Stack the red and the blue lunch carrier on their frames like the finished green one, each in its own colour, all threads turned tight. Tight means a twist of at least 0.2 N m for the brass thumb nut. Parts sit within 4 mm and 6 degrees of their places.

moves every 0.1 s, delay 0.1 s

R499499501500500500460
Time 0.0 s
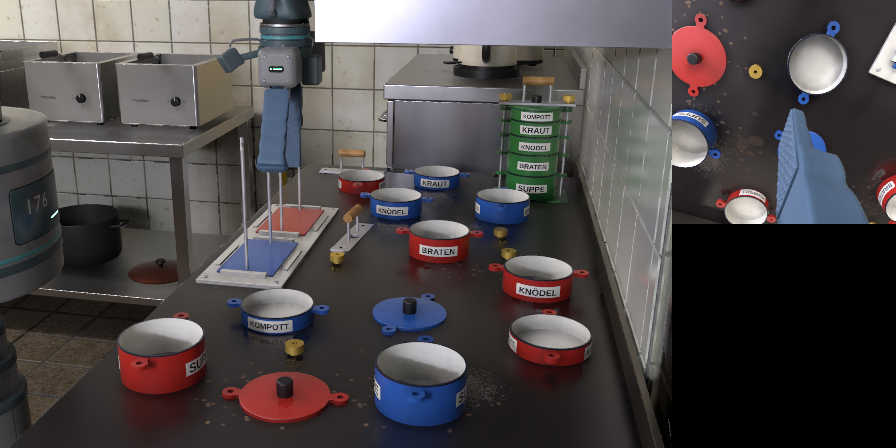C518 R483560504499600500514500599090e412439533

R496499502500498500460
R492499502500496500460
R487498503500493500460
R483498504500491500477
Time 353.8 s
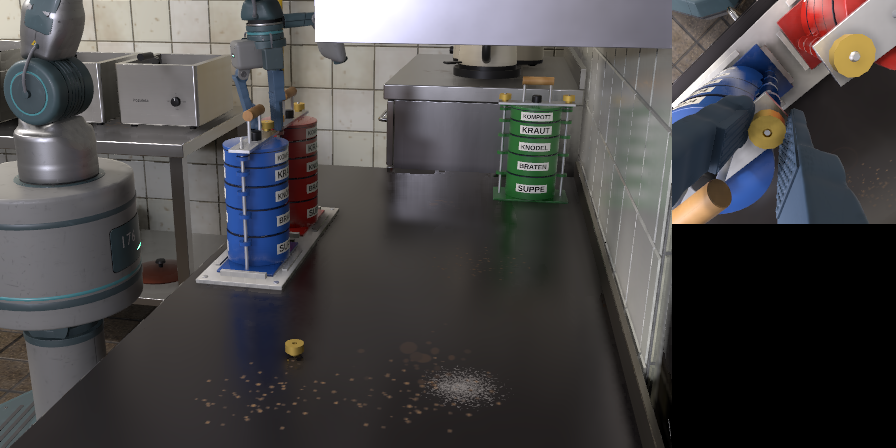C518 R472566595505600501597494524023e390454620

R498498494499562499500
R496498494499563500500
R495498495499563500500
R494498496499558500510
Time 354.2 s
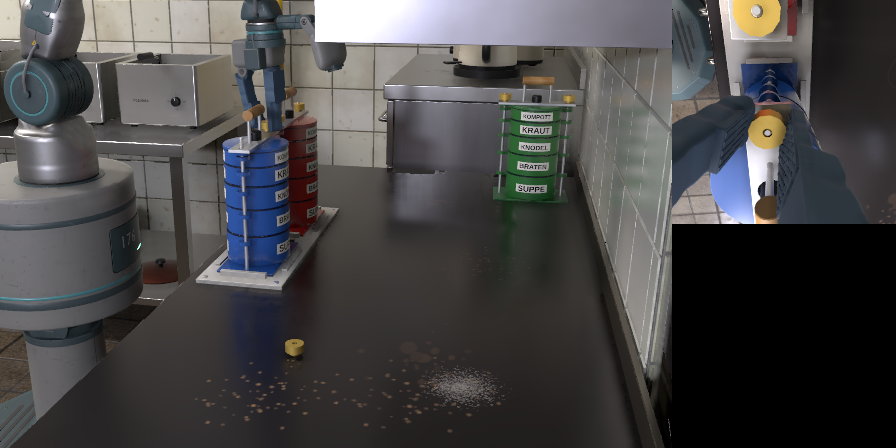C518 R471566592504600496580494440023e390454620

R496498497499537500500
R499498498499511500500
R502498500500478500500
R504499503500452500500
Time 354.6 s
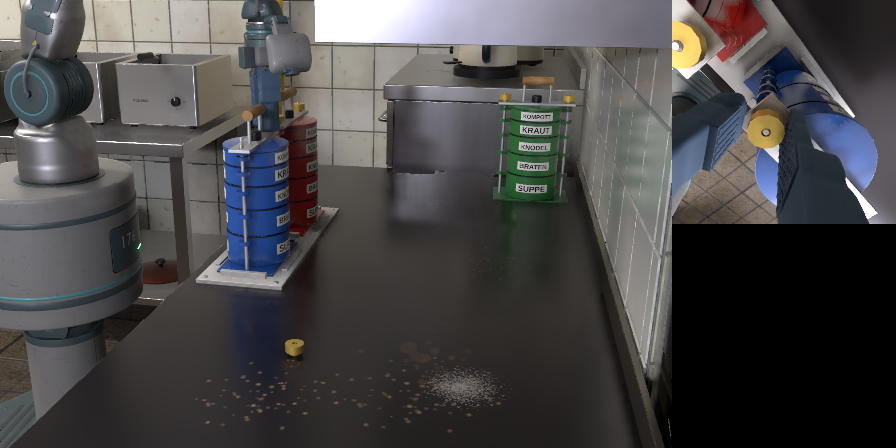C518 R470566591502600493537493407033e390455620

R505500506500440500500
R504499508500438500500
R502499508500437499500
R500499508500437499500
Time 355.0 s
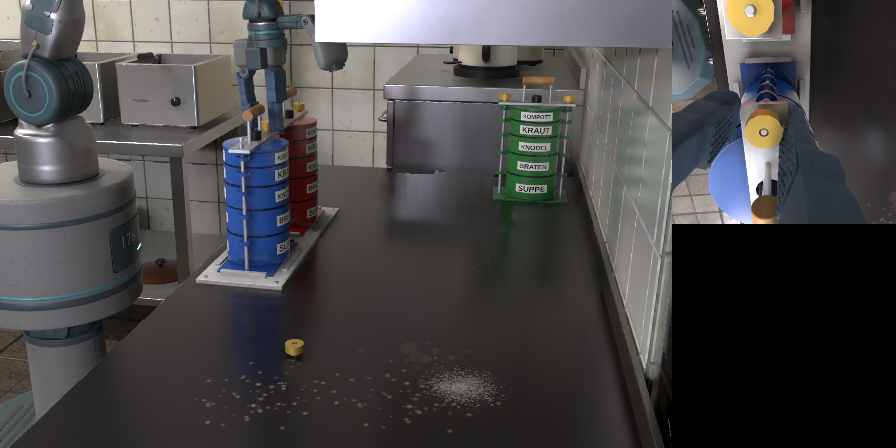C518 R472566593505600497590494458033e390455620

R497499508500438500500
R496499507501442500485
R497498504501462500500
hold
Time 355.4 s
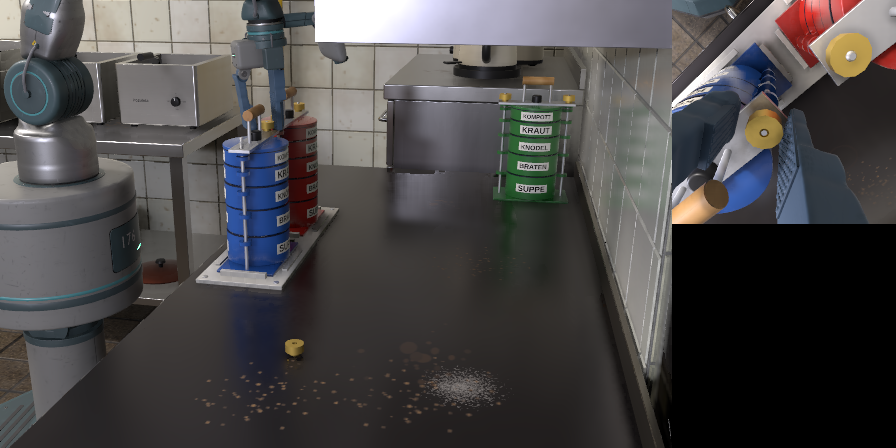C518 R472566596506600502590494542032e390454620

R499498501500498500500
R500498500500504500500
R501498498500525500500
R501498496500548500490
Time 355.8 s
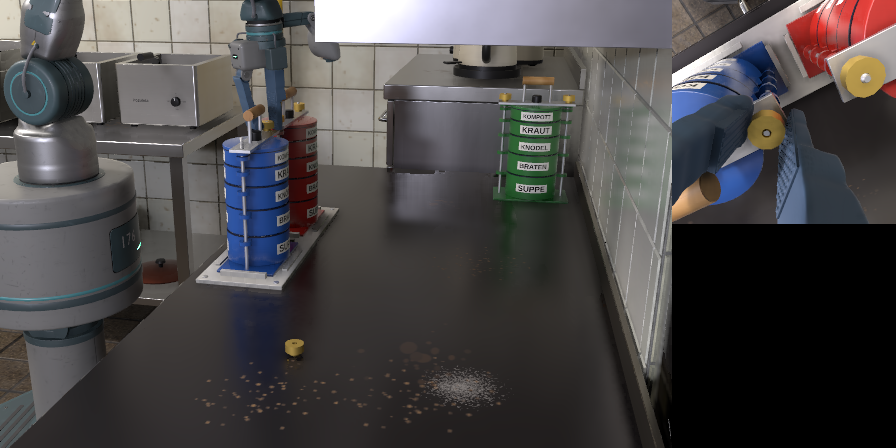C518 R471566596505600503585494553024e390454620

R501498494500560499500
R499498494499562499500
R498498494499563500500
R496498495500563500500
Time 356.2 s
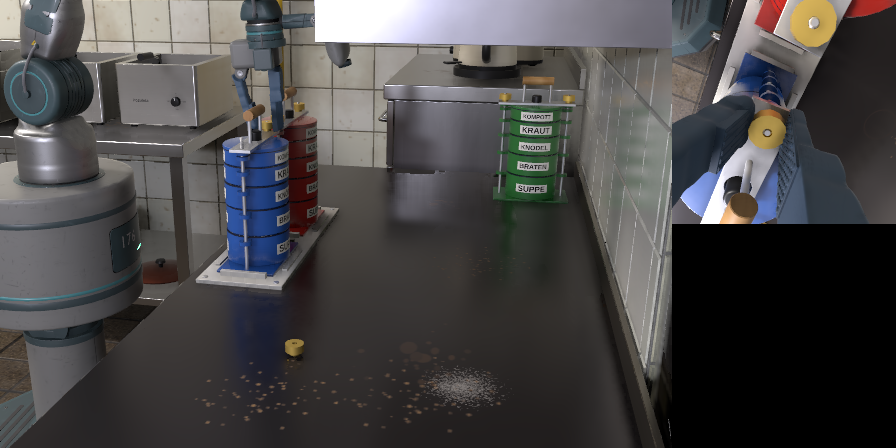C518 R472566593506600499598494480023e390454620

R495498495500562500500
R494498496499558500510
R496498497499538500500
R499498498499511500500
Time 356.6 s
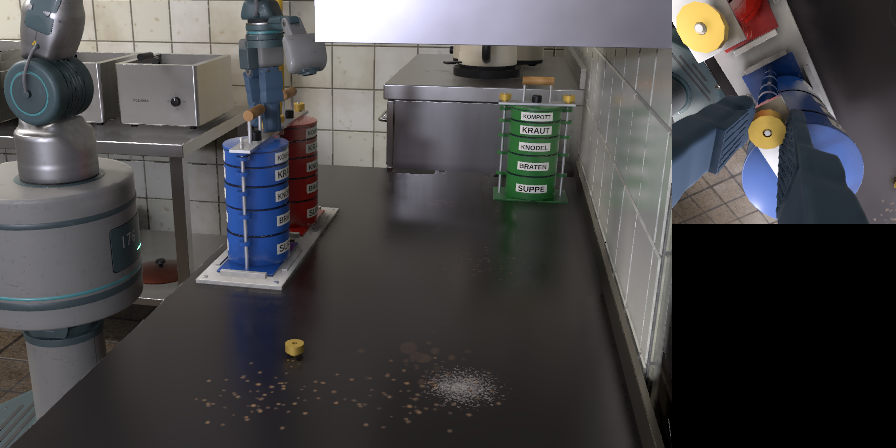C518 R470566591502600494548494412023e390455620

R502499501500478500500
R504499504500452500500
R504499506500439500500
R503499507500437500500
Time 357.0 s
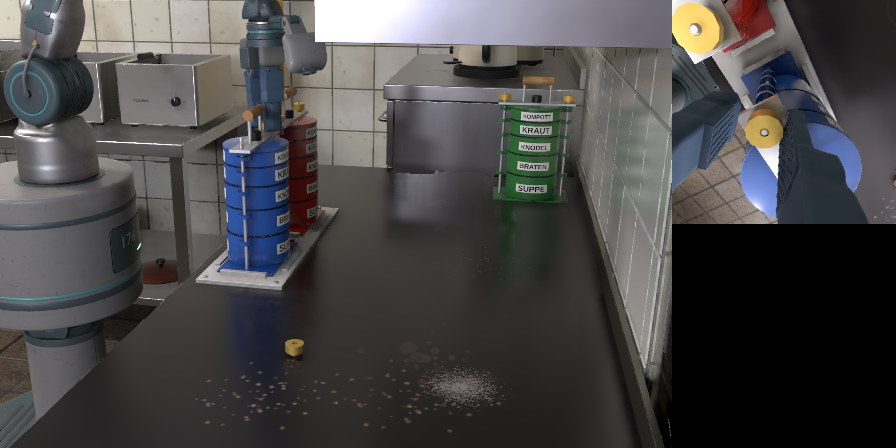C518 R471566591504600494564494423033e390455620

R502499508500438500500
R501499508500438499500
R498499508501438499500
R496499507501441500485
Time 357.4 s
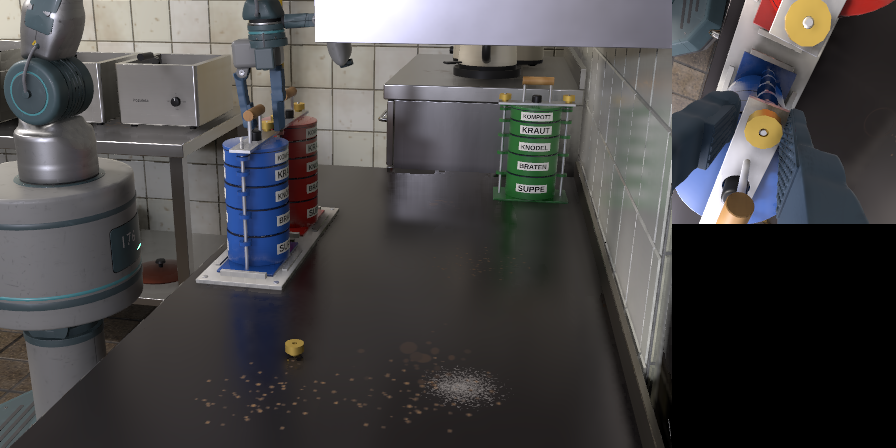C518 R472566594506600499600494501033e390454620

R496499504500462500500
R498499502500485500500
hold
R500498501500504500500
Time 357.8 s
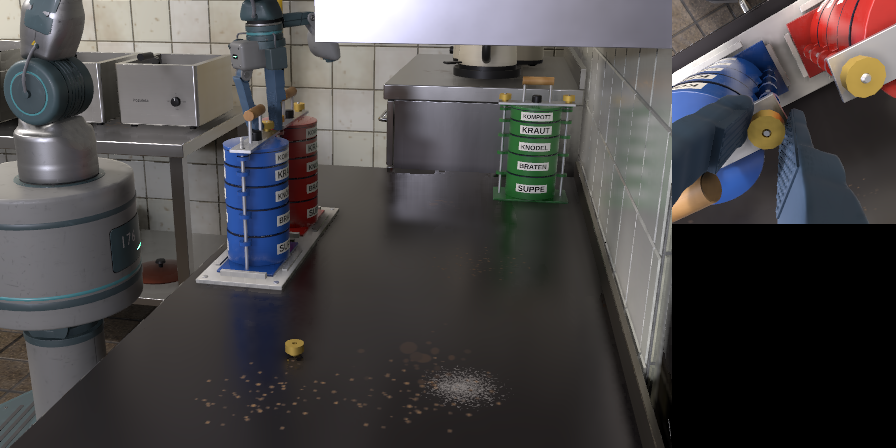C518 R471566596505600503584494554024e390454620

R501498498500525500500
R502498496500548500500
R501498494500561500492
R500498494500563499500
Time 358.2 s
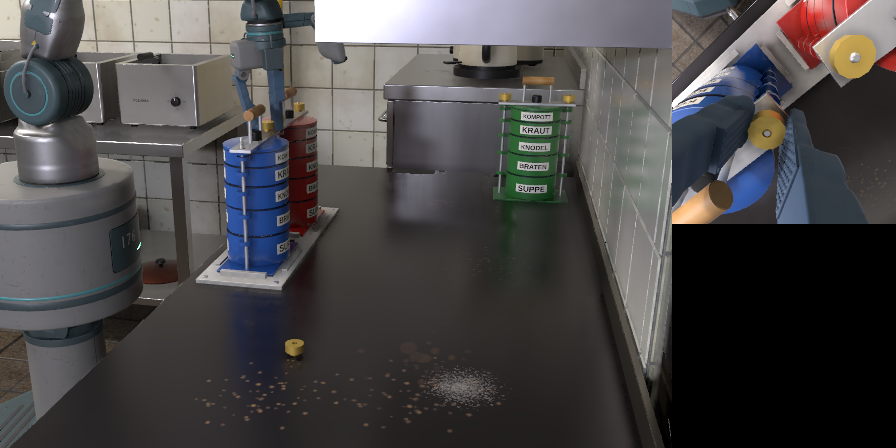C518 R472566595505600501597494524023e390455620

R498498494499563499500
R496498495499562500500
R495498495499562500500
R494498496499559500510
